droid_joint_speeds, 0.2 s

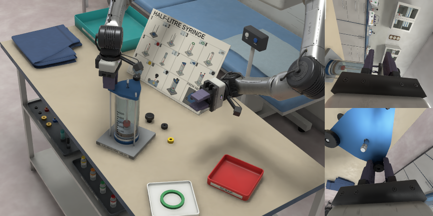R joints 63 18 -77 66 65 -84 -81, 612 -104 252, 0 0 -100, 79 62 0, 25. L joints 55 36 -119 110 -47 -95 29, 458 154 258, 100 -1 0, 0 0 100, 26. Torso joints 614. Base. Camera 1433 1037 1191, -55 -59 -59, -76 65 6

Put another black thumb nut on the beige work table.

[0.01, 0.01, 0.01, 0.02, 0.01, -0.02, 0.01, 0.86, 0.00, 0.00, 0.00, 0.00, 0.00, 0.00, 0.00, 0.72, 0.000, 0.000, 0.000, 0.00]
